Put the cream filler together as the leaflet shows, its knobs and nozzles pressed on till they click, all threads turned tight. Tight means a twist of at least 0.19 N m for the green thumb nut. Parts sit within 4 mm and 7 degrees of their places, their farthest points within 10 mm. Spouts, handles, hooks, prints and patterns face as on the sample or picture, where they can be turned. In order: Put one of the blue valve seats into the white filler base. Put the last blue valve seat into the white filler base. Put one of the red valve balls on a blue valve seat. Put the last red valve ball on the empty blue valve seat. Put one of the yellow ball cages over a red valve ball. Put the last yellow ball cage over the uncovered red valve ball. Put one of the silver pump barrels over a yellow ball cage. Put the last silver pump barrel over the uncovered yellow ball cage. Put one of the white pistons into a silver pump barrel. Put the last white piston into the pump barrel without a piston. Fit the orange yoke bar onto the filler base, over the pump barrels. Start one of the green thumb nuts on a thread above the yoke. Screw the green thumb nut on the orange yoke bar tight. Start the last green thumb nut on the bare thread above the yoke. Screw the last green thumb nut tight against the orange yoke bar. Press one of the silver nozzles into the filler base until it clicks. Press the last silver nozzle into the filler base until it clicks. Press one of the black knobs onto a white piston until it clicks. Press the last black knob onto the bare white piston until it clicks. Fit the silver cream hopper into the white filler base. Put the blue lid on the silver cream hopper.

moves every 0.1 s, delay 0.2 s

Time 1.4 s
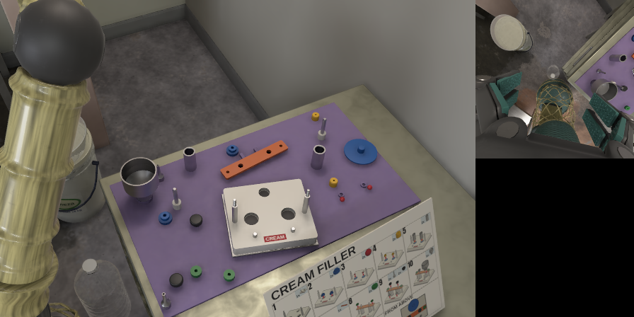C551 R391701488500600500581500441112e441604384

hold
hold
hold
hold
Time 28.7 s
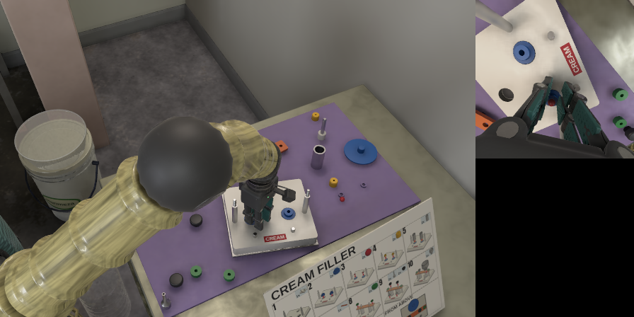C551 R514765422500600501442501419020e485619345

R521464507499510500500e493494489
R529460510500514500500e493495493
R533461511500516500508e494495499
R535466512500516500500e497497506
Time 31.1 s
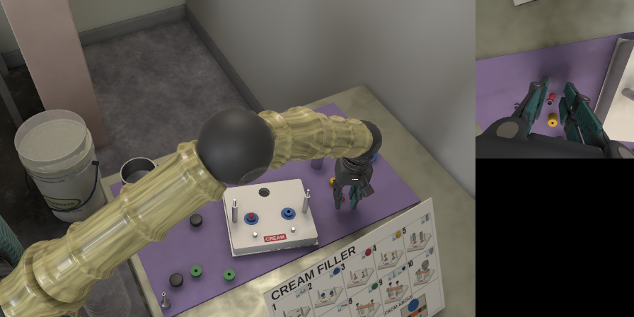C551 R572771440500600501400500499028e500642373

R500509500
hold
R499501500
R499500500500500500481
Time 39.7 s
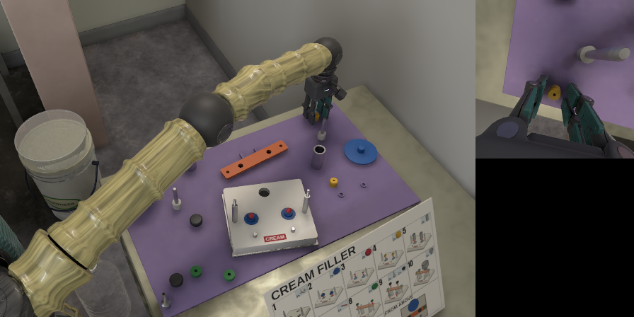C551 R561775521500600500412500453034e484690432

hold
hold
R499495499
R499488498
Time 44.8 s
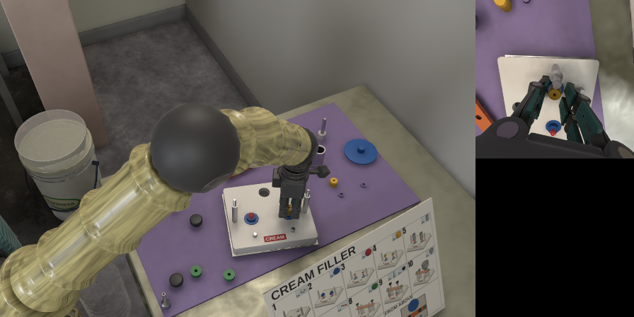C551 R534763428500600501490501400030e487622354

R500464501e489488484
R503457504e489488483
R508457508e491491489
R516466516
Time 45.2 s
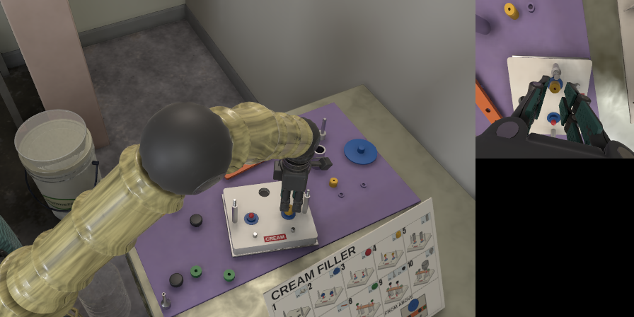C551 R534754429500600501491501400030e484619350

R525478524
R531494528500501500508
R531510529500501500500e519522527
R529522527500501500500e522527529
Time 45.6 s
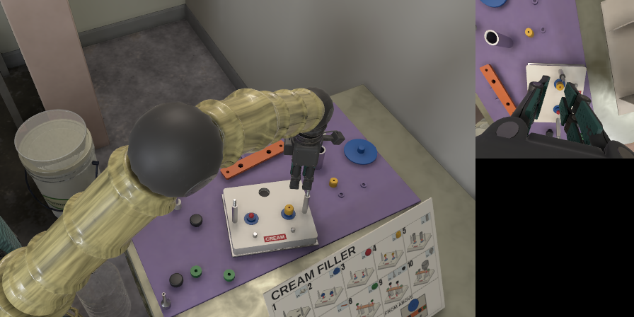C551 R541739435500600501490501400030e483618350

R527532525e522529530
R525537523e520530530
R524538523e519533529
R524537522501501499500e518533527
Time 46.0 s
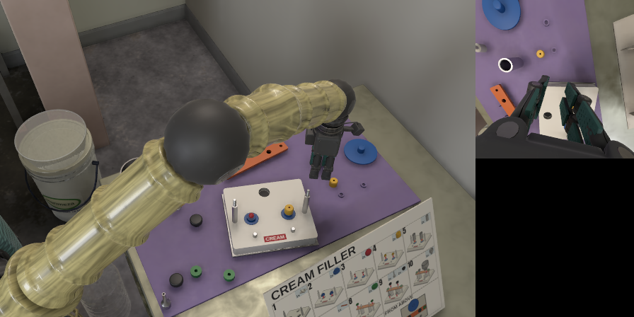C551 R554747446499600500489500401038e491629363

R522537520e517533525
R517531515
R510523509
R504512505
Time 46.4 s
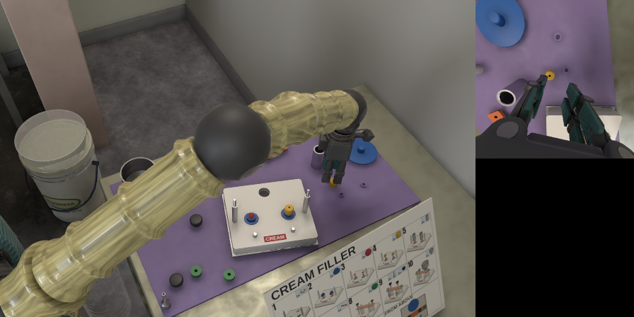C551 R564763456499600500488500401038e499643375

R500505502
hold
hold
hold
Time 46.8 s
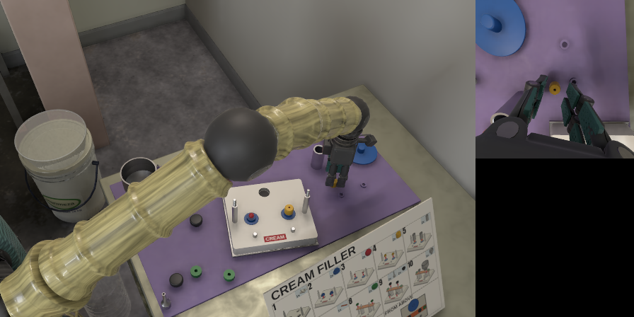C551 R567769458500600501488501401038e502649379

R499505500
R499510500
R500512500
R500509500
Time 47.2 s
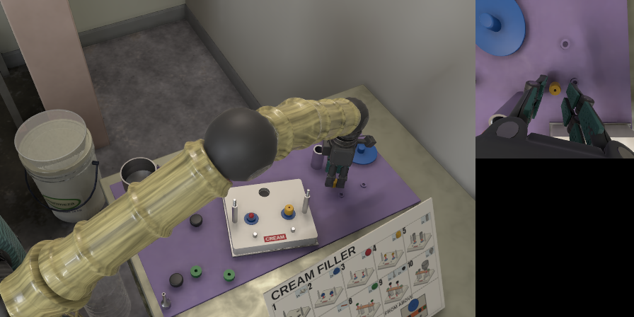C551 R567771458500600501488501401038e502649379

R499504500
R499501500
hold
R500500500500500500462
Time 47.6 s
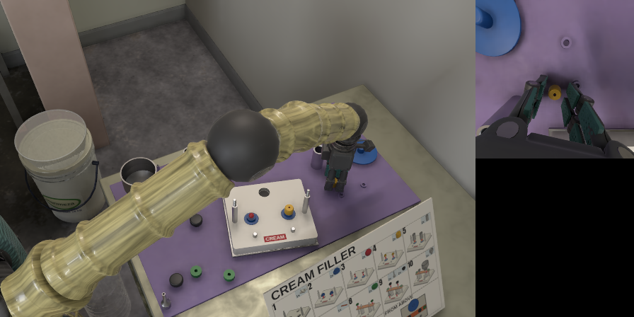C551 R567774458500600501488501401038e503651380

hold
R499499500
hold
hold
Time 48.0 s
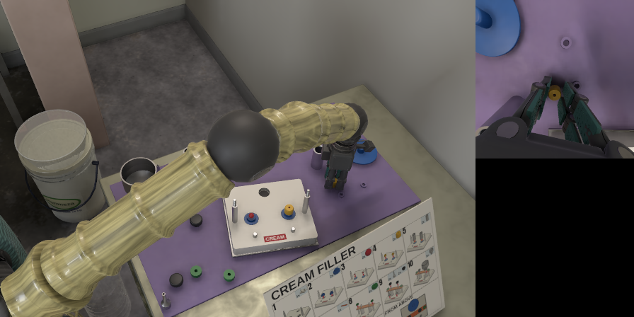C551 R567775458500600501488501401019e503651380

hold
R499498500
R498493499
R494486497
R485477492
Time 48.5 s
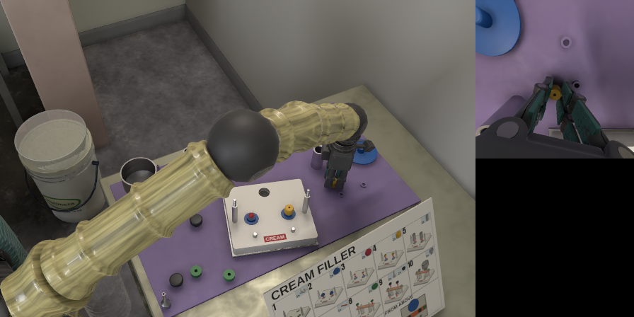C551 R567774458500600501488501401018e503651380

R476471487e488472481
R470468482e484467476
R466469479e481465475
R463470479499499501500e479465475
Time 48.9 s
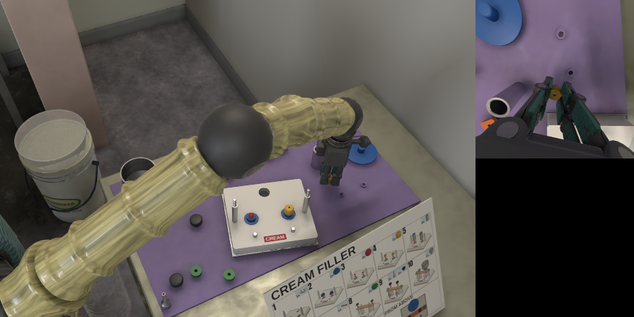C551 R561766455500600501488501401018e499642375

R463470478e477467475
R463472478e477470475
R462477478e477473475
R461488478e479477479
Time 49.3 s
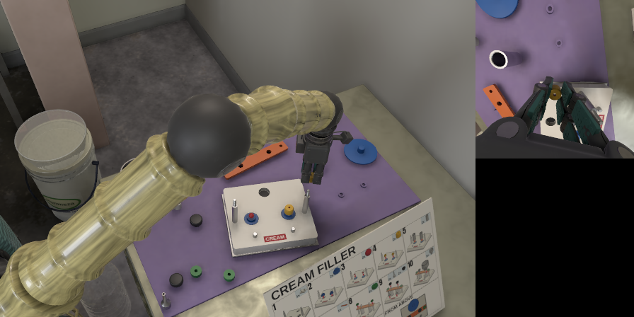C551 R546753446500600501489501401018e489627364

R460500477499499500500e482481483
R459510476
R459516476
R461518477
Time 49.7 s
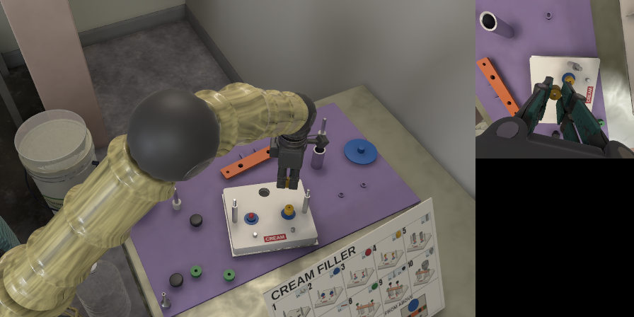C551 R529747436501600501490501401018e480616354

R466518480500499501500e491493495
R476515486e497498497
R487511492e500500501
R495507497e501501503
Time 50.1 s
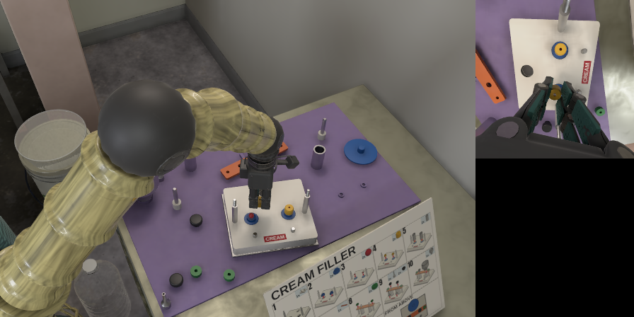C551 R513755427501600501491501400018e473611352

R498505500e502502503
hold
R500500500
hold
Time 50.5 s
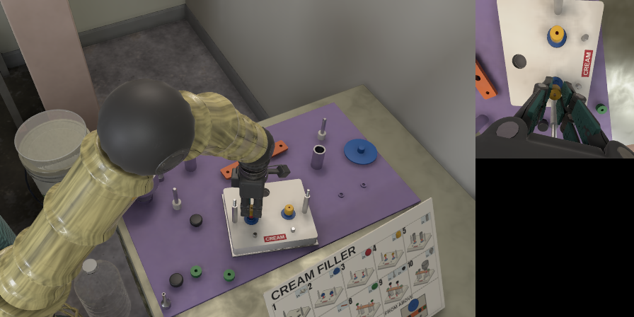C551 R509758425500600501491501400018e474611352

hold
R500502500
R500504500
R500505500
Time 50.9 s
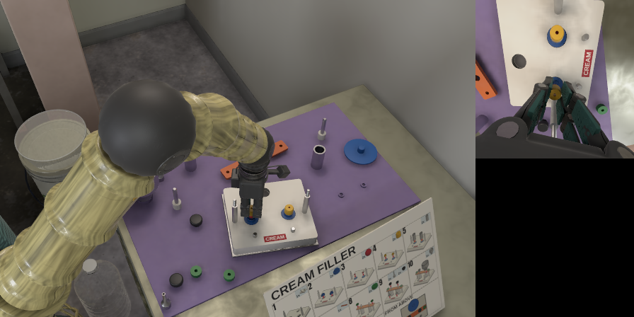C551 R510759425500600501491501400018e474611352

R500506500
R499507500
R499508500
R500506500
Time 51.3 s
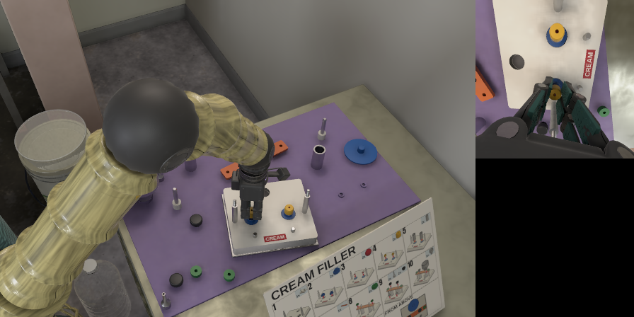C551 R510761425500600501491501400018e474612354

R500503500
hold
hold
R499500501499500500512
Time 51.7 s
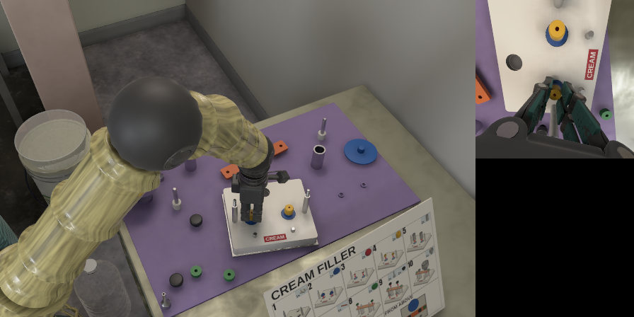C551 R510763425500600501491501400018e475613356

hold
R500500500
hold
R500498500
R500491500
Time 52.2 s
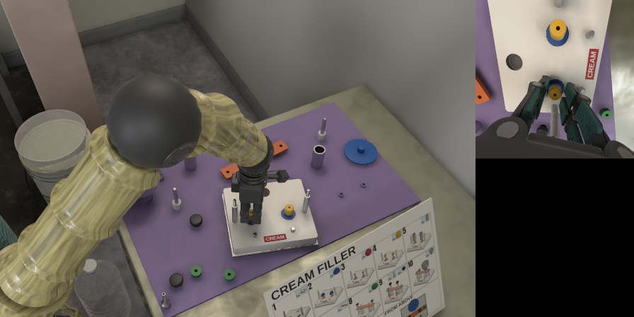C551 R509764425500600500491500400030e475613356

R500482500
R499467500e490490477
R498456501
R494454506
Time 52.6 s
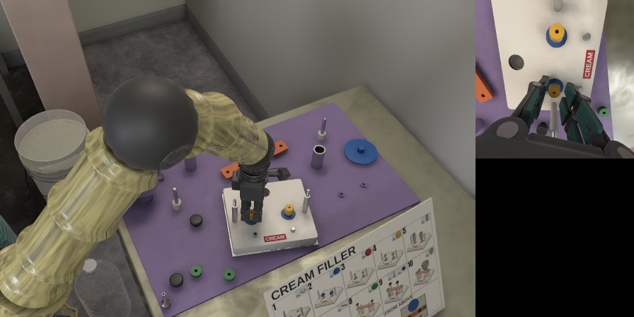C551 R510760425500600500491500400030e474611354

R487460515500500500500
R477476527e484491508
R470491535500501500518e487495523
R466505539e489498536
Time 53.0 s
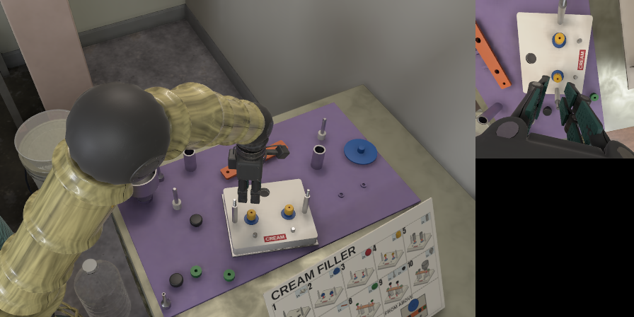C551 R507741428500600501491501400030e466605346

R464512541e489501541
R464516541e490504543
R465518540500501501500e490505543
R465518540e489506543
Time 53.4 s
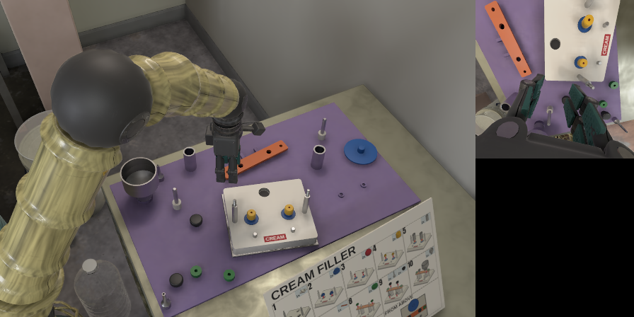C551 R493741444500600500490500401048e460604360

R464518541501501500500e487508543
R466518539e487509541
R469519535e488511538
R477518526e492510530
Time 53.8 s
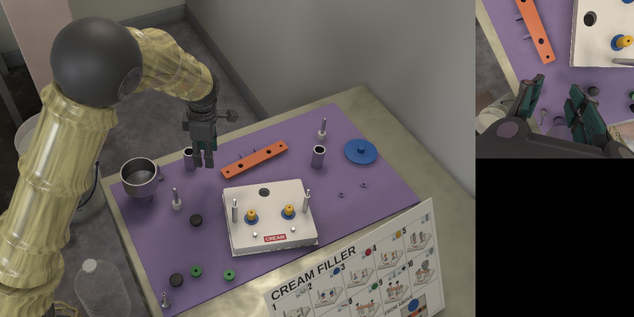C551 R478749461500600500489500401048e454606379

R485514517e496508520
R493508507501501501500
R498503502
hold
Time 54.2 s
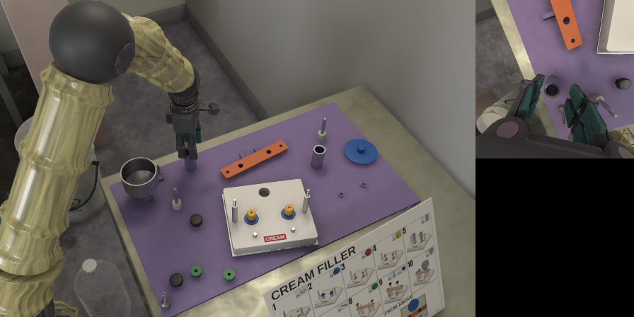C551 R467756473500600500488500401048e450610393

hold
R500507500
R500514500
R500519500
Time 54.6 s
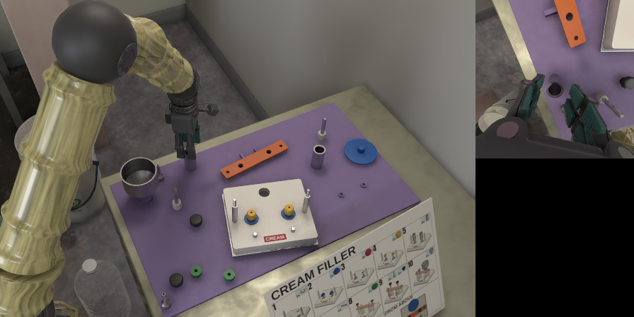C551 R467757474499600501488500401048e450611393

R500519500
R499515500
R499510500
R500505500
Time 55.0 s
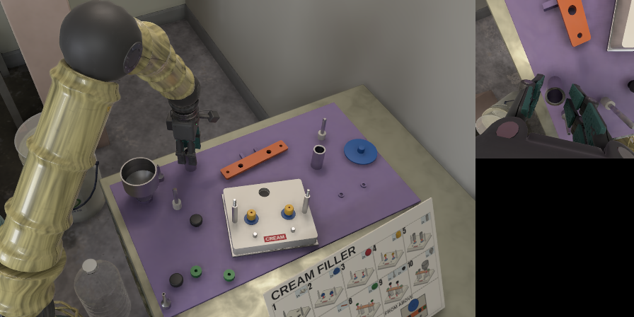C551 R467764474499600501488501401048e451614398

hold
hold
R500500500500500499460
R500500500500500499460
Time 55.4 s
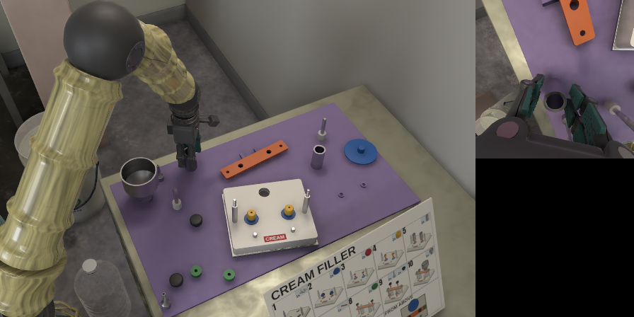C551 R467767474499600501488501401048e452615400

R499500500500500500460
hold
hold
R500500500500500500460
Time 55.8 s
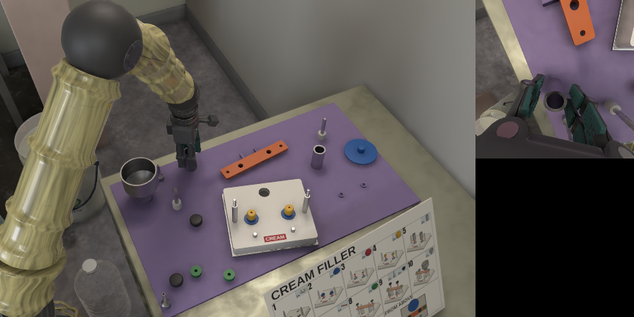C551 R467767474500600501488501401048e451615400

R500500500500500500490
R500500500500500500490
R500499500500500500490
R501494498
R504488495
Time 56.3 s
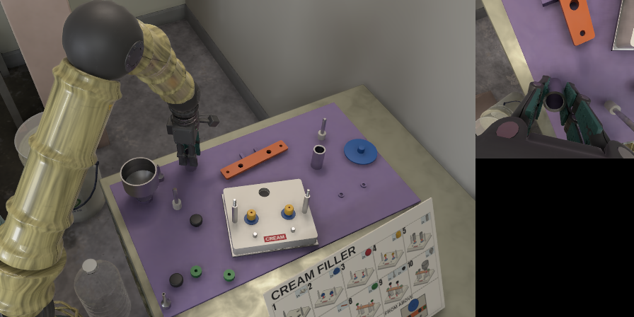C551 R467767474500600501488501401029e451615400

R512481486e507491477
R520478477e511488468
R526477470500501500500e512487463
R529479466e511488461
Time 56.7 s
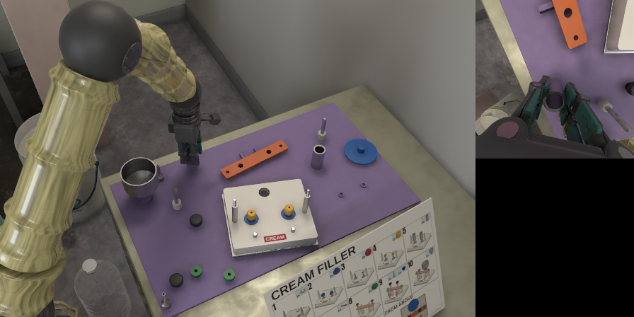C551 R469762471500600501488501401029e452613395

R530480465499502500500e511490461
R531480464e509491461
R531480464499501500500e508492460
R531480464e507493460
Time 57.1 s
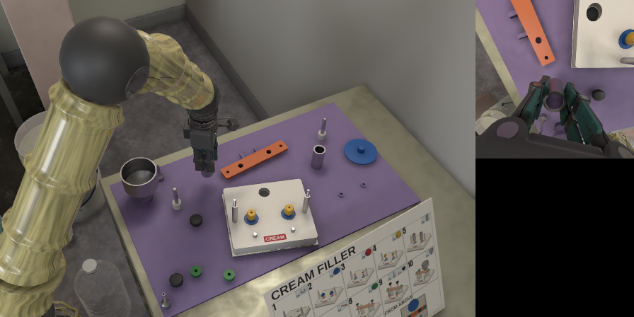C551 R482753457500600501486501401029e458607377

R531479465499501499500e506494461
R531480464499502499500
R531485465
R529491467500501500500
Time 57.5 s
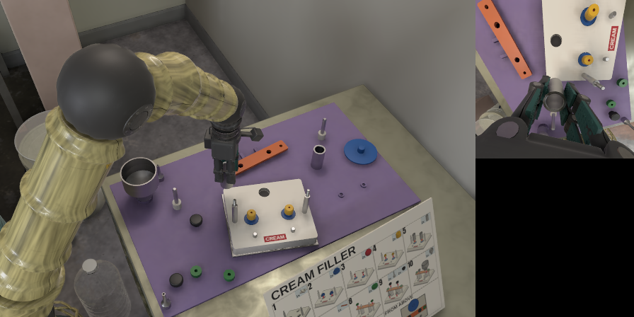C551 R495744441500600501485501401029e461605359

R523505474
R516517483e512507496
R508521493499501499500e511507506
R502517499
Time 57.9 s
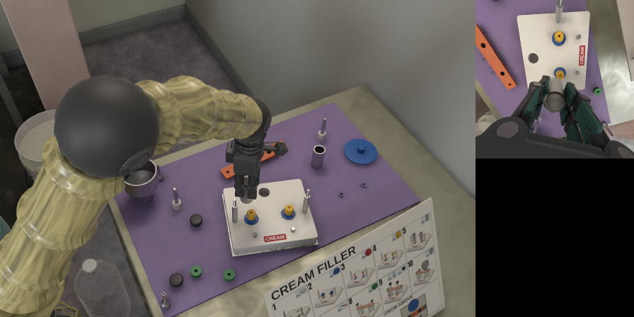C551 R507741427499600501483501402029e465605346

R499511500
R499505500
hold
R499500500
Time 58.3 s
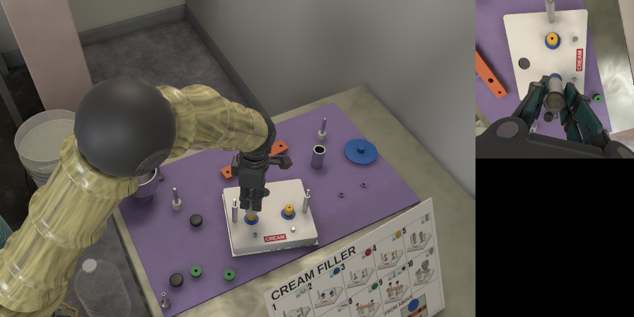C551 R510749425500600500482500402029e468607349

hold
hold
R500502500
R500504500
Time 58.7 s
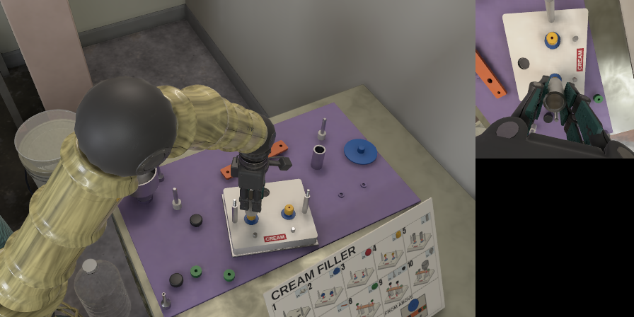C551 R509750425500600500482500402029e468607349

R499506500
R499507500
R500512500
R500516501
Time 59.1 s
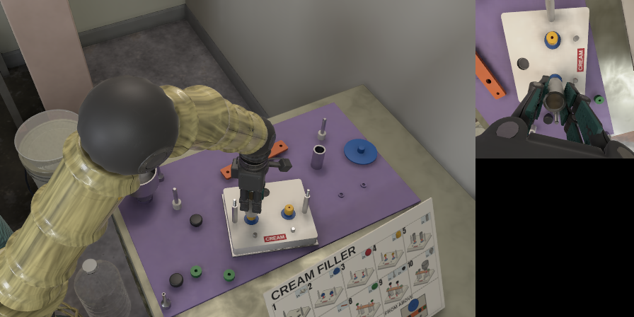C551 R510751425500600500482500402029e469608350

R500514501
R499509500
R499504500
R500501500
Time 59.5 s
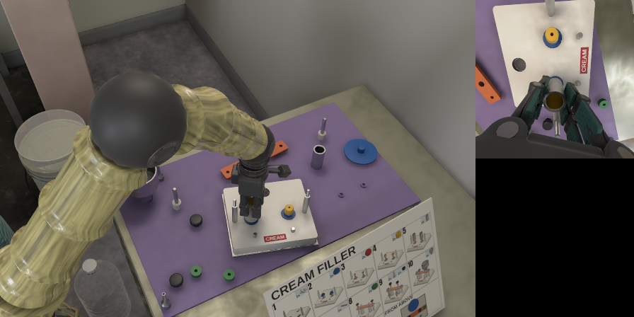C551 R510757425500600500482500402029e471609354

R500500500
hold
hold
R500500500500500500511
hold
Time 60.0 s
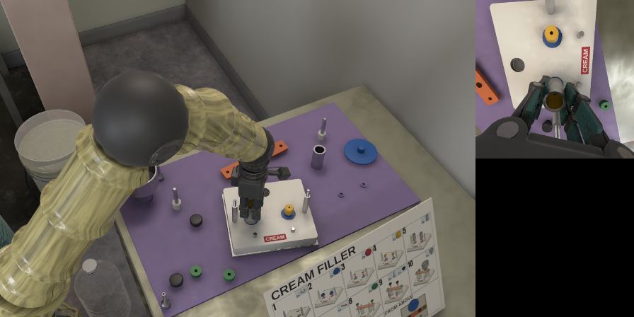C551 R509758425500600501482501402029e471610355

hold
hold
R499495501
R499488501
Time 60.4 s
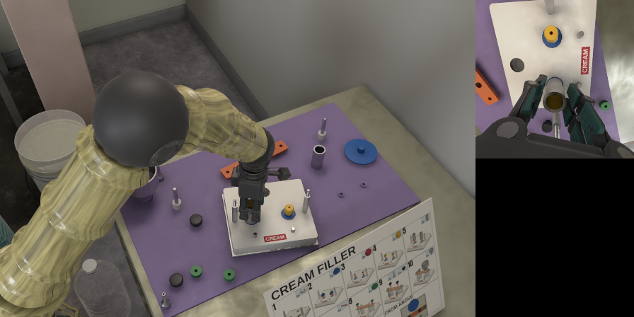C551 R510759425500600501482501402040e472610355

R500476501e494493484
R501463502
R507463508
R516475517
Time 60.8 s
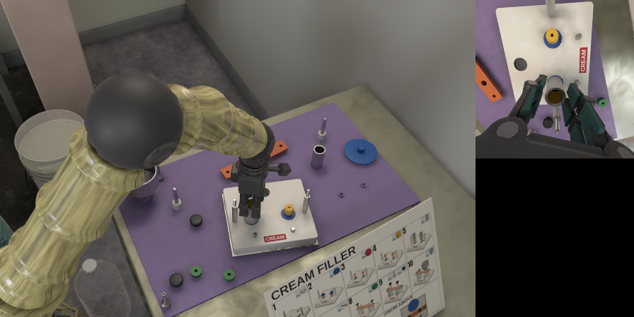C551 R510753425500600501482501402040e470608351

R526492528499500500508e514511515
R534505536
R536511539500501500500
R536512541
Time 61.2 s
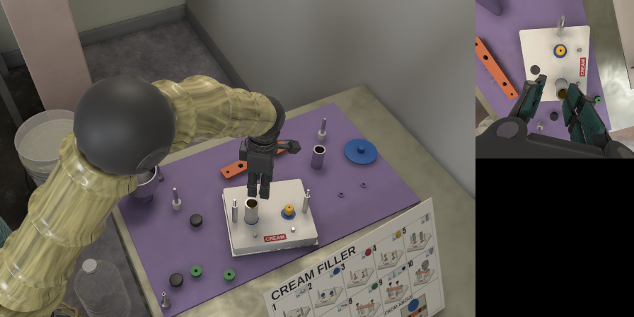C551 R516742432500600500482500402046e470608351

R537511541501501500500e525528533
R538512540e524530532
R538513540e521531533
R537512541e520533534
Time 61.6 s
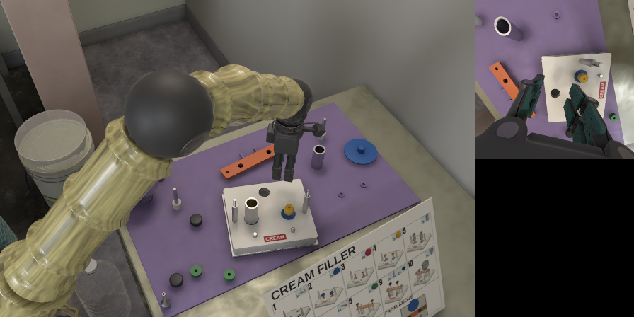C551 R532746449499600500481500402048e480619366

R536512540501501499500e518534533
R534513537e516535533
R527514530e512531527
R517512520e508522519
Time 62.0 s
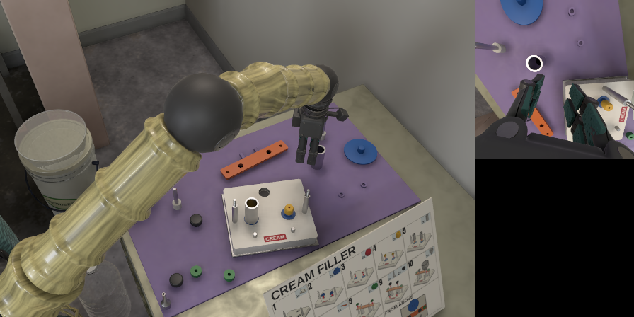C551 R548751466499600500480500402048e489633381

R509508510e505512510
R503503504e502504504
Re500501501
hold
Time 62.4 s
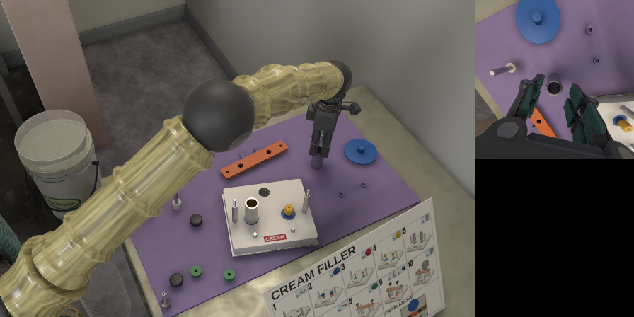C551 R557756475499600500479500402048e493643389

hold
R500506499
R500515499
R500520500
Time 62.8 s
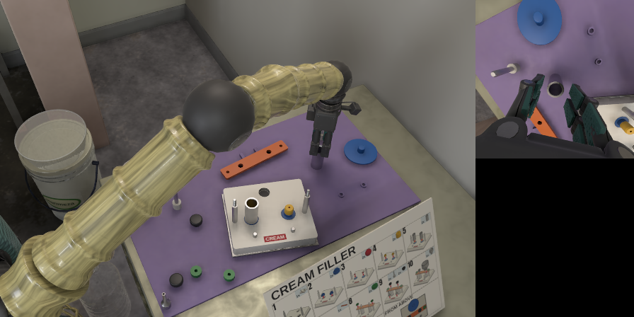C551 R557757476500600501479501402048e493644389

R499519500
R499515500
R500509500
R500504500
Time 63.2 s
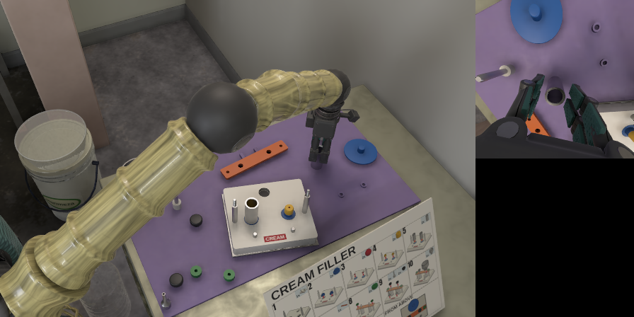C551 R557764475499600501479501402048e494647391

R499502500
hold
hold
R500499500499500500460
